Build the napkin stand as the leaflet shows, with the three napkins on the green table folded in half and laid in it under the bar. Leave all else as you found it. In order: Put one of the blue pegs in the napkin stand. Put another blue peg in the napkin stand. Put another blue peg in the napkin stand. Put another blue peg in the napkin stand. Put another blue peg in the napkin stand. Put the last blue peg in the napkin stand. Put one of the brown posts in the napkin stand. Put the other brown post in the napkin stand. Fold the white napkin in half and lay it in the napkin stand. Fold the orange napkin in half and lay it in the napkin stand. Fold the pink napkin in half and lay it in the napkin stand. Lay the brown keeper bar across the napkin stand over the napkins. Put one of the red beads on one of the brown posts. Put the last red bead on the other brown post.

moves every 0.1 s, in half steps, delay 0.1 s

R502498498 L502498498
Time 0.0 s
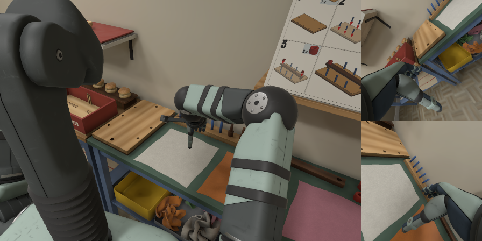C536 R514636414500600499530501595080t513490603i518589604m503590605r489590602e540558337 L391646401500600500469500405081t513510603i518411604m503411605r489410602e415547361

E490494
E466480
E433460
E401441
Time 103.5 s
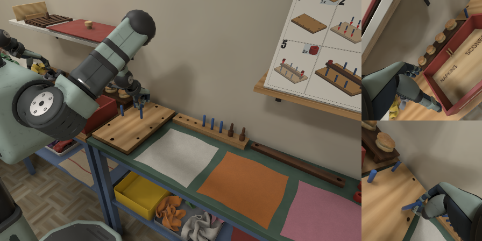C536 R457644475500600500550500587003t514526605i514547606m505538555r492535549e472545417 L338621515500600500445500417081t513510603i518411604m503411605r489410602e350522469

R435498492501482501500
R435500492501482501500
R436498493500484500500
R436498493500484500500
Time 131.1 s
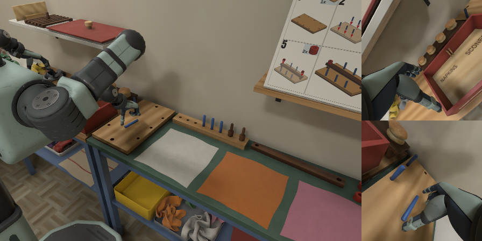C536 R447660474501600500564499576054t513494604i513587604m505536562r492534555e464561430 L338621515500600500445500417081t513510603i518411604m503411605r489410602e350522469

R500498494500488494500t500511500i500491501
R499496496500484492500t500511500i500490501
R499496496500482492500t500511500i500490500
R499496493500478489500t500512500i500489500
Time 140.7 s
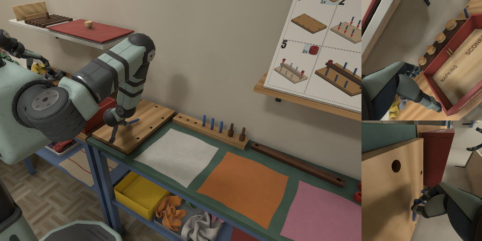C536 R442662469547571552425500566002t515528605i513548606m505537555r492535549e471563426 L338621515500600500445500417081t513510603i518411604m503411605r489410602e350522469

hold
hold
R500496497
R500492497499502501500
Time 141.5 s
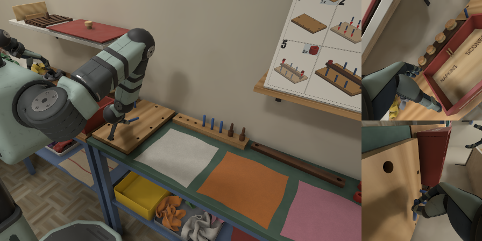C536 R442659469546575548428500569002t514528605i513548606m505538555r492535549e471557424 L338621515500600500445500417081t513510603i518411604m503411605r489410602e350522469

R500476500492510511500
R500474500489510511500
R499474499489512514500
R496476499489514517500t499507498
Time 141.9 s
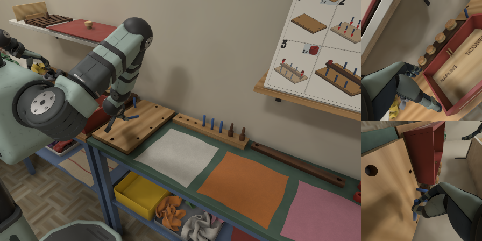C536 R442654469542582538434499575002t514528605i513548606m505538555r492536549e470549421 L338621515500600500445500417081t513510603i518411604m503411605r489410602e350522469

R494480500487516518500
R496482501489516520500
R493484501489516520500
R493486501492516520500
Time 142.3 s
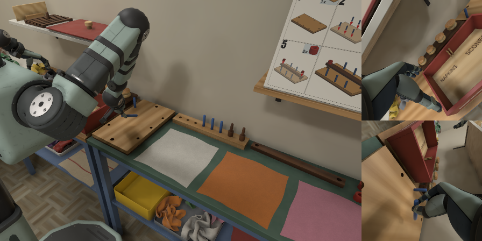C536 R441650469533591526444497583002t513528605i513548606m505538555r492536549e469544418 L338621515500600500445500417081t513510603i518411604m503411605r489410602e350522469

R493488499492514520500
R494486500489514520500
R494486500489516520500
R494488500489516520500
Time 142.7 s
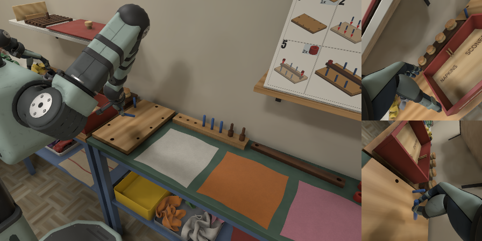C536 R439648470522596515455496589002t513528605i513548606m505538555r492536549e470541416 L338621515500600500445500417081t513510603i518411604m503411605r489410602e350522469

R494488500490514518500
R493486499492514520500
R494486500490516521500
R494488500490516521500
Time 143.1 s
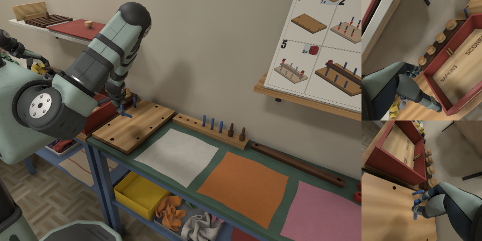C536 R437645470508600506466497594002t513528605i513548606m505538555r492536549e471540413 L338621515500600500445500417081t513510603i518411604m503411605r489410602e350522469

R493490499492516520500
R493492499494514520500
R492496500499514521500
R492498500500516523500
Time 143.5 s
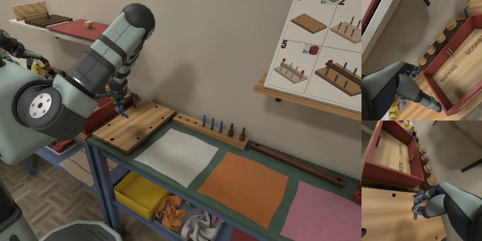C536 R434644470492600501477497597002t513528605i513548606m505538555r492536549e475541411 L338621515500600500445500417081t513510603i518411604m503411605r489410602e350522469

R492498500503516523500e532526490
R490500499506514523500
R490502499506514523500
R490502499504516521500
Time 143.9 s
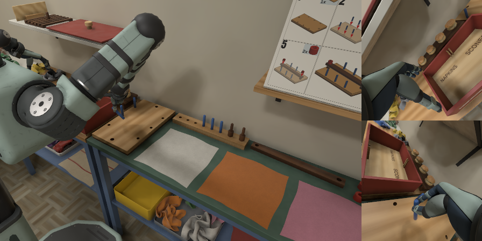C536 R432644471476597506490492599002t513528605i513548606m505538555r492536549e481547409 L339621515500600500445500417081t513510603i518411604m503411605r489410602e350522469

R489500500504516521500
R489500500504514521500
R490502501506514523500
R489502500506514523500
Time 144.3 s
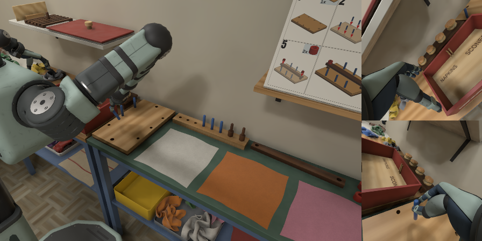C536 R429644472461591512503488599002t513528605i513548606m505538555r492536549e486553408 L338621515500600500445500417081t513510603i518411604m503411605r489410602e350522469

R490502499504514521500
R490502499504516521500
R489502500503516523500
R489502500503514523500
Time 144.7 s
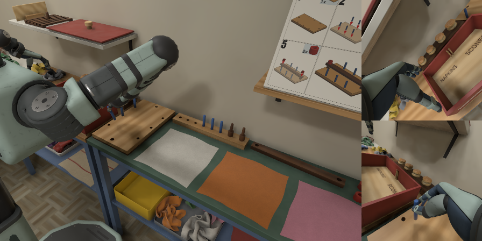C536 R426644472448583520517487598002t513528605i513548606m505538555r492536549e489560407 L338621515500600500445500417081t513510603i518411604m503411605r489410602e350522469

R490502499503512520500
R490502499503512517500
R492504500504510516500
R493508499503508514500
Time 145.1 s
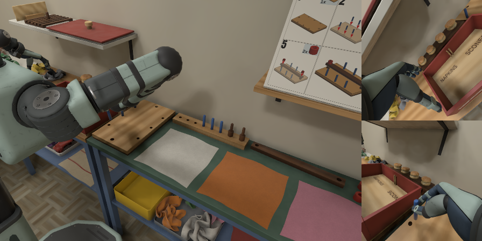C536 R423645473439575527528488595002t513528605i513548606m505538555r492536549e492568407 L338621515500600500445500417081t513510603i518411604m503411605r489410602e350522469

R497512497501506507500
R497514497501504504500
R499514499
R500510497t499507498i502491497
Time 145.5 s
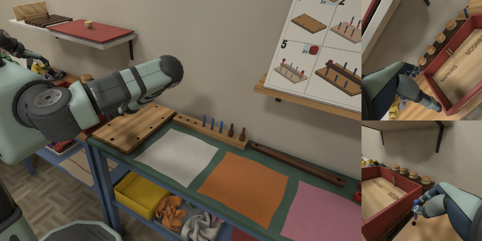C536 R423648473437572530531489594002t513528605i513548606m505538555r492536549e492573407 L338621515500600500445500417081t513510603i518411604m503411605r489410602e350522469

hold
hold
hold
R499500499497500500500
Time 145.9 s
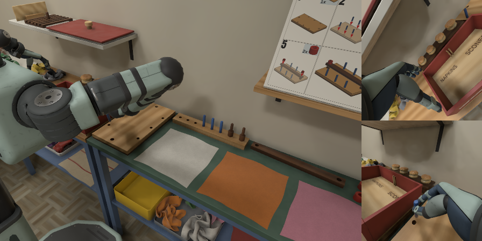C536 R423648473437572530531489594002t511527605i514547606m505538555r492536549e492573407 L338621515500600500445500417081t513510603i518411604m503411605r489410602e350522469

R500502500
R501504499496500501500t502508498
R500506497494500503500
R499506499496500504500
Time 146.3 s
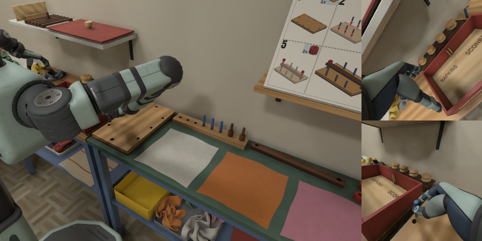C536 R423650473436572527532492595002t512527605i514547606m505538555r492536549e492572408 L338621515500600500445500417081t513510603i518411604m503411605r489410602e350522469

R499506499494500503500
R500506497
R500506497499500501500
R500506497
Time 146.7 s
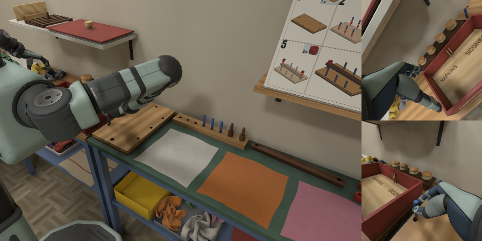C536 R422651473435572525532496595002t512527605i514547606m505538555r492536549e491573409 L338621515500600500445500417081t513510603i518411604m503411605r489410602e350522469

R500504497
hold
Rt502508498i500493498
hold
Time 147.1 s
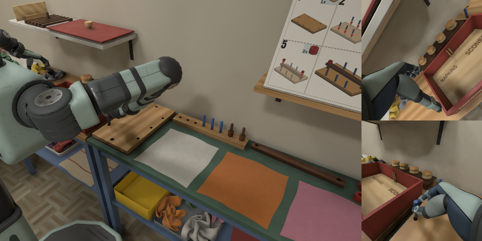C536 R422652473435572525532496595002t512527605i514547606m505538555r492536549e491573409 L338621515500600500445500417081t513510603i518411604m503411605r489410602e350522469

hold
R501498499
R501494499497500500500
R499494499496500501500
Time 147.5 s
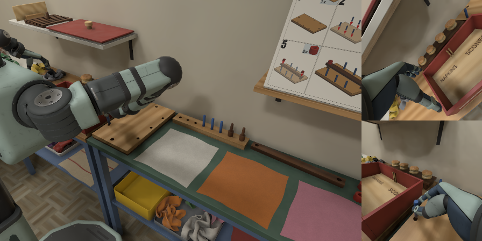C536 R423651473435572524532497595002t512527605i513547606m505538555r492536549e491572409 L339621515500600500445500417081t513510603i518411604m503411605r489410602e350522469

R499496499494500503500
R501498499494500503500
R501498499494500503500
R500500497492500503500
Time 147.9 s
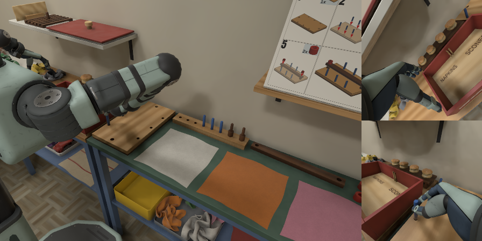C536 R423651473433571521532501595002t513528605i513548606m505538555r492536549e491570409 L338621515500600500445500417081t513510603i518411604m503411605r489410602e350522469

R499500499492500503500
R500498500494500503500
R501498499496500501500
hold
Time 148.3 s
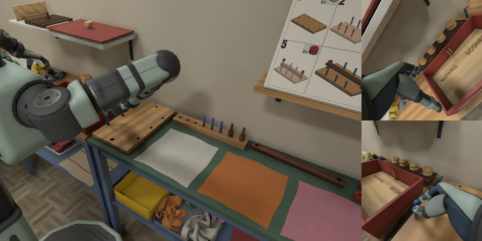C536 R423651473432571518532507595002t513528605i513548606m505538555r492535549e490569410 L338621515500600500445500417081t513510603i518411604m503411605r489410602e350522469

R499500499499498501500
hold
R500500497
hold
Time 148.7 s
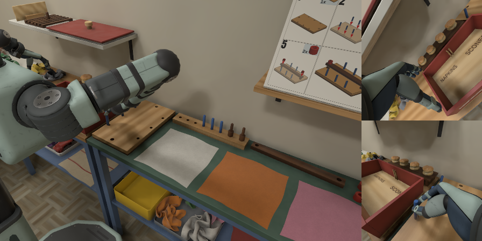C536 R422651473431571516531508595002t513528605i513548606m505538555r492536549e490569410 L338621515500600500445500417081t513510603i518411604m503411605r489410602e350522469

hold
R500498497501500499500
hold
R500498497504500499500
R501498496507502499500
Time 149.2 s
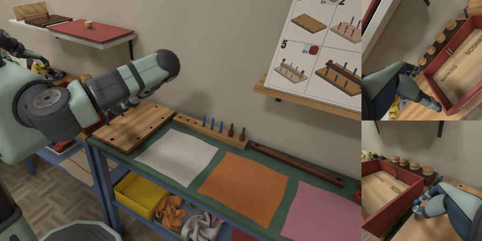C536 R422651473432571517531506595002t513528605i513548606m505538555r492536549e490569410 L338621515500600500445500417081t513510603i518411604m503411605r489410602e350522469

R501498496507502499500
R501498496507500499500
R499498496507500499500
R499498496504500499500
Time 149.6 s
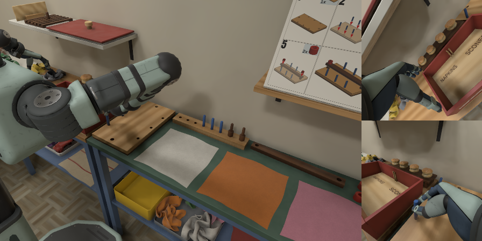C536 R423651473433571522532501595002t513528605i513548606m505538555r492536549e491571409 L339621515500600500445500417081t513510603i518411604m503411605r489410602e350522469

R500498497504500499500
hold
R500500497
hold
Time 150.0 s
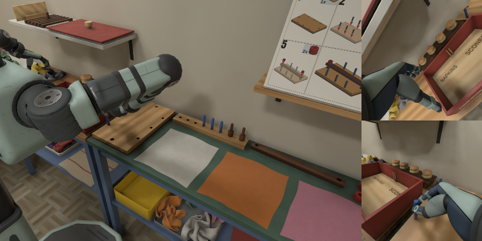C536 R423651473434571523532499595002t513528605i513548606m505538555r492536549e491572409 L338621515500600500445500417081t513510603i518411604m503411605r489410602e350522469

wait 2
R500500497
R500502497
hold
R500502497
R500504497
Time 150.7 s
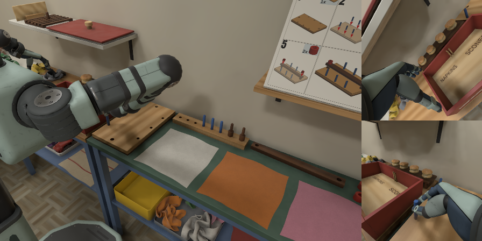C536 R423651473433571523532499595002t513528605i513548606m505538555r492535549e491572409 L339621515500600500445500417081t513510603i518411604m503411605r489410602e350522469

hold
R499502499
R499502499
R500504497
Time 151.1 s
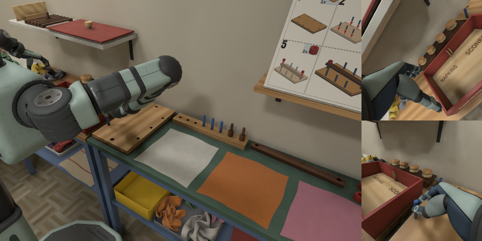C536 R422652473433571523532499595002t513528605i513548606m505538555r492536549e491573409 L338621515500600500445500417081t513510603i518411604m503411605r489410602e350522469

R501504499
R501504499
R500504497
R500506497
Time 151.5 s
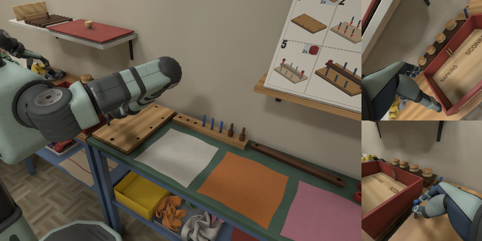C536 R423654473433571523532499595002t513528605i513548606m505538555r492535549e491574409 L338621515500600500445500417081t513510603i518411604m503411605r489410602e350522469

R501506499
R500506497
R500506497
R500504497
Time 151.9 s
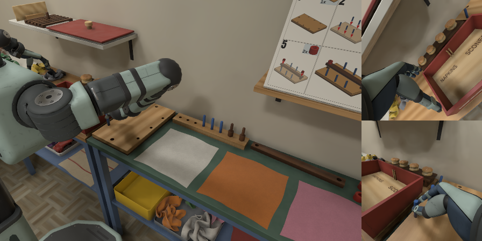C536 R423655473433571523532499595002t513528605i513548606m505538555r492535549e491575409 L338621515500600500445500417081t513510603i518411604m503411605r489410602e350522469

R500504497
R500504497
R500504497
R500504497
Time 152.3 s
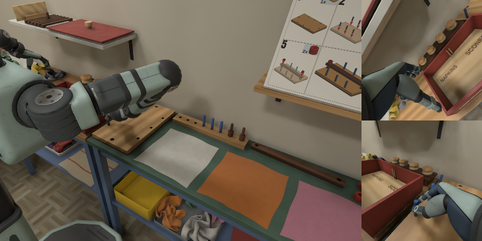C536 R423656473433571523532499595002t513528605i513548606m505538555r492536549e491576410 L338621515500600500445500417081t513510603i518411604m503411605r489410602e350522469

R500504497
R500498497t502509497i502491497
Rt502510497i502490497m500500499
Rr499500499
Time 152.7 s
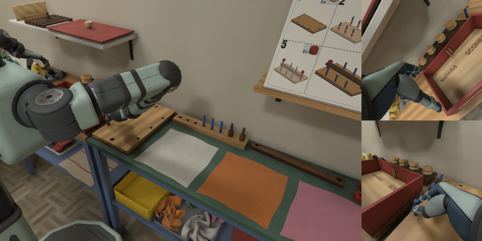C536 R423656472433571523532499595002t513528605i514547606m505538555r492536549e491576410 L339621515500600500445500417081t513510603i518411604m503411605r489410602e350522469

Rt501509497
Rm500500499
hold
Rt501507498i501493497
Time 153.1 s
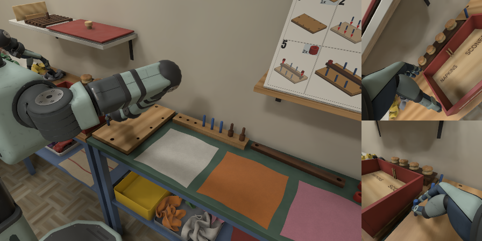C536 R423656473433571523532499595002t514528605i514547607m505538554r491535548e491576410 L338621515500600500445500417081t513510603i518411604m503411605r489410602e350522469

Rt500502500i500498500
Rt501500500i500501500m500500501
Rt500499500
Ri500501500
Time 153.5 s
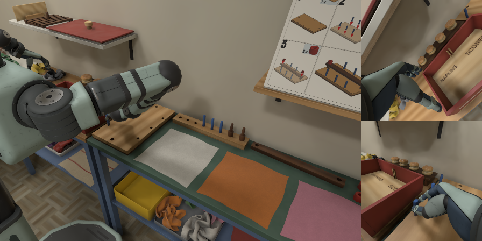C536 R423656473433571523532499595003t514527605i514549607m505538554r491535548e491576410 L338621515500600500445500417081t513510603i518411604m503411605r489410602e350522469

Rt500499500
Rt500497500i499503500
Rt500494500i499507499m500499502r500499503
Rt499491500i499510499m500499503r500499504
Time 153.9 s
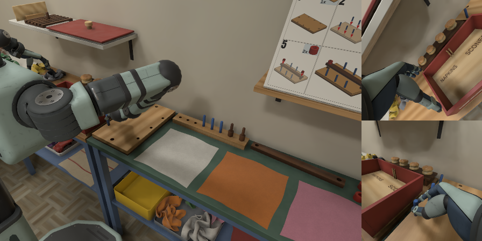C536 R423656473433571523532499595007t513525605i513551607m505538555r491535548e491576410 L338621515500600500445500417081t513510603i518411604m503411605r489410602e350522469

Rt499490500i499511499r501499505
Rt500489500i500511500m500500502r501499504
Rt500493500i500507500m500500502r500499503
Rt500497500m500500505r500500502
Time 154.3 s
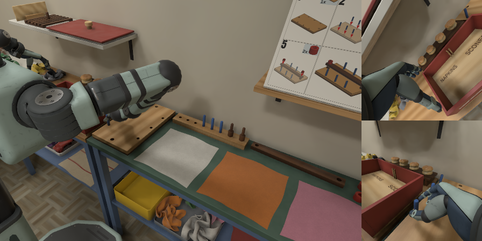C536 R423656473433571523532499595024t513513605i513563606m505537558r492534553e491576410 L338621515500600500445500417081t513510603i518411604m503411605r489410602e350522469

Rt500501500
Rr500500501
hold
hold
hold
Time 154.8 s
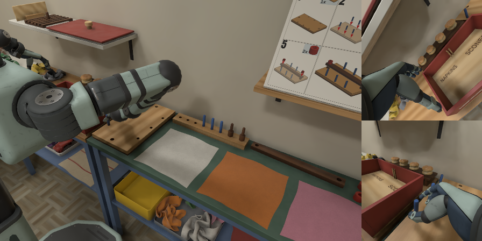C536 R423656473433571523532499595025t513513605i513566606m505537562r492534555e491576410 L338621515500600500445500417081t513510603i518411604m503411605r489410602e350522469

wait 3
R501492499
R501484499
R501474496
R506466494
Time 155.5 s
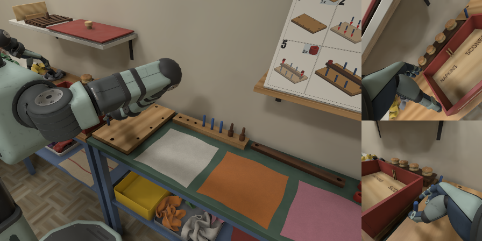C536 R423653472434571523532499595025t513513605i513566606m505537562r492534555e491573409 L339621515500600500445500417081t513510603i518411604m503411605r489410602e350522469

R514462494499504496500
R521468493496508493500
R532478493491514489500
R544486493491518486500
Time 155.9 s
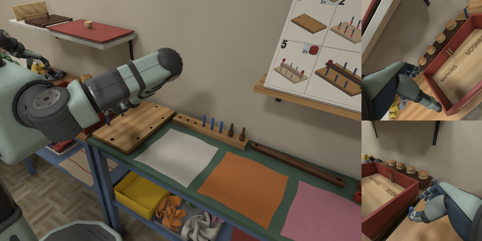C536 R428647472439575524538500593025t513513605i513566606m505537562r492534555e491564406 L339621515500600500445500417081t513510603i518411604m503411605r489410602e350522469

R545488491490518485500
R547490493489518483500
R547490493490518482500
R547490493491520483500
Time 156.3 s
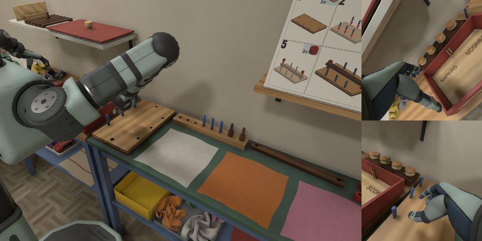C536 R439645470453584526550502586025t513513605i513566606m505537562r492534555e488553405 L339621515500600500445500417081t513510603i518411604m503411605r489410602e350522469

R545490491490520485500
R545490491490518485500
R547490493490518485500
R551492494489520486500
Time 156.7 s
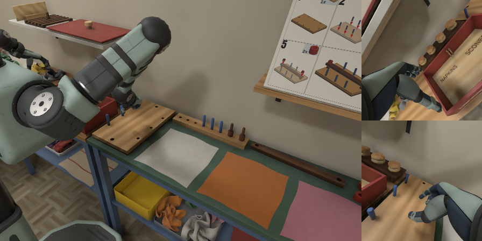C536 R450643469467591526563501578025t513513605i513566606m505537562r492534555e482545406 L338621515500600500445500417081t513510603i518411604m503411605r489410602e350522469

R554492494489520486500
R555494495490518487500
R559496497490516490500
R561496498490516493500
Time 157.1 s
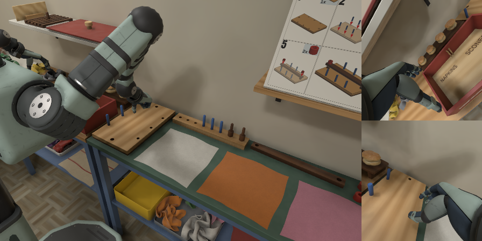C536 R463642468478595522573501568025t513513605i513566606m505537562r492534555e479541407 L338621515500600500445500417081t513510603i518411604m503411605r489410602e350522469

R564498498491518494500
R564498498491518494500e508504494
R564498498491516494500
R562500497491516494500
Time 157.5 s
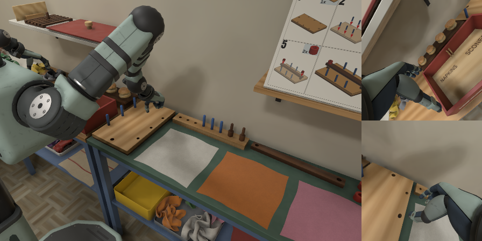C536 R477642468485597517581502558025t513513605i513566606m505537562r492534555e480541405 L338621515500600500445500417081t513510603i518411604m503411605r489410602e350522469

R561500498491516494500
R562498500490516496500
R562498500489518494500
R564498498490518493500
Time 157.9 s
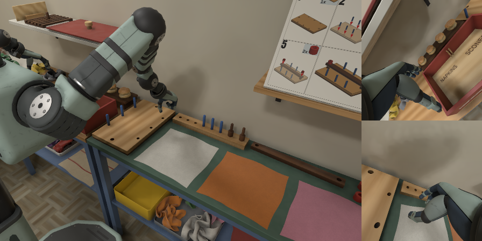C536 R491642468491599511588503547025t513513605i513566606m505537562r492534555e480542406 L339621515500600500445500417081t513510603i518411604m503411605r489410602e350522469

R564498498491516494500
R561498498491516494500
R558500498491516494500
R555500498493514493500
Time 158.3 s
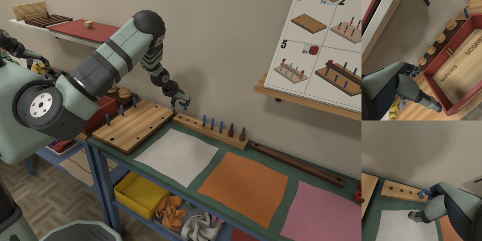C536 R505642468496600505594502535025t513513605i513566606m505537562r492534555e480544409 L339621515500600500445500417081t513510603i518411604m503411605r489410602e350522469

R549498498494512494500
R541498498494510497500
R531498497494508497500
R523498497497508497500
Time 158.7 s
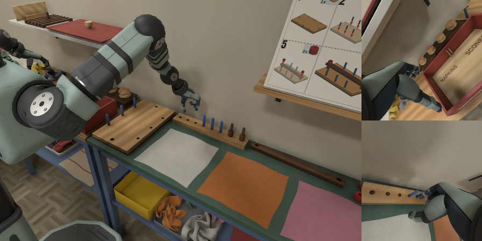C536 R515642468499600501596501528025t513513605i513566606m505537562r492534555e479547411 L339621515500600500445500417081t513510603i518411604m503411605r489410602e350522469

R514500497
R508500497499502499500
R504498499
hold
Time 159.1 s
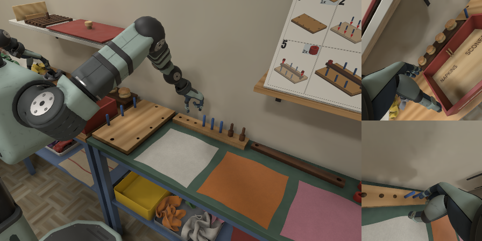C536 R517642468500600500597500525025t513513605i513566606m505537562r492534555e479548412 L339621515500600500445500417081t513510603i518411604m503411605r489410602e350522469

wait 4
Rt500497500i501504500m500500504
Rt500490501i503512501m499505521
Rt500482499i504517500m499525537
Rt500480498i505516499m500545536
